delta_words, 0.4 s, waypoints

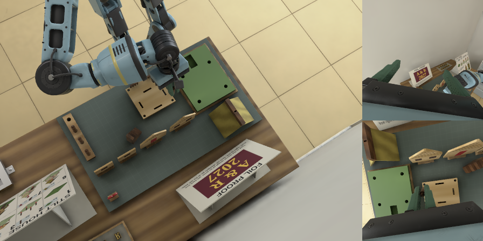R 68 1195 458, 18 95 -25, -81 0 -59, 11. L 277 788 645, -8 15 -99, -98 19 11, 110. Base. Camera 1310, 7 96 29, 100 -8 0

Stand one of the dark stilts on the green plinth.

R right 144 down 7 away 35 ccw 12 close 11 L right 0 tipaway 0 B500500500
